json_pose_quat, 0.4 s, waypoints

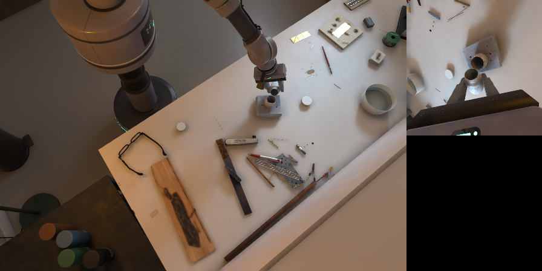R 699 -143 879, 39 4 -92, -92 -2 -39, 41. Camera 493 -740 1873, -5 33 -94, 99 15 0
{"arm": {"position": [0.699, -0.143, 0.879], "rotation": [0.156, -0.702, 0.683, -0.127], "gripper": 0.041}}

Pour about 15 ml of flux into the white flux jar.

{"arm": {"position": [0.699, -0.145, 0.877], "rotation": [0.218, -0.686, 0.688, -0.089], "gripper": 0.035}}
